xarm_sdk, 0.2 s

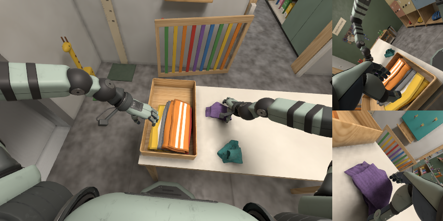R 548 -266 26, 2 1 -100, 100 0 2, 81, tips 13 -15 100, 18 96 99, 3 100 99, -10 104 94. L 376 106 176, 1 -7 -100, 3 100 -7, 46, tips 13 -10 105, 17 -69 105, 3 -69 105, -10 -69 102. Base. Head 5 58. Camera 123 6 686, 52 5 -85, 9 -100 0
right.set_servo_cartesian([547.9, -265.7, 25.9, 178.8, -0.6, 90.3])
right.set_gripper_position(850)
right.move_thumb(12.8, -15.4, 99.8)
right.move_index(17.7, 96.4, 98.8)
right.move_middle(3.3, 99.5, 98.6)
right.move_ring(-10.4, 103.5, 93.8)
left.set_servo_cartesian([376.2, 105.8, 175.8, -175.9, 0.8, 178.5])
left.set_gripper_position(487)
left.move_thumb(12.8, -10.0, 104.7)
left.move_index(17.5, -68.6, 105.5)
left.move_middle(3.1, -68.8, 105.4)
left.move_ring(-10.2, -69.2, 101.9)
base.move(0.0, 0.0, 0.0)
head.move(5.0, 58.1)

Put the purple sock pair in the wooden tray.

right.set_servo_cartesian([547.5, -266.9, 19.6, 178.9, -0.5, 90.3])
right.move_thumb(13.0, -24.0, 96.1)
right.move_index(17.7, 102.5, 96.5)
right.move_middle(3.3, 103.4, 97.3)
right.move_ring(-10.5, 103.5, 93.9)
left.set_servo_cartesian([376.1, 105.9, 175.8, -176.0, 0.8, 178.5])
left.set_gripper_position(490)
left.move_thumb(12.9, -9.7, 105.0)
left.move_index(17.9, -68.9, 105.5)
left.move_middle(3.2, -68.9, 105.4)
left.move_ring(-10.1, -69.0, 101.7)
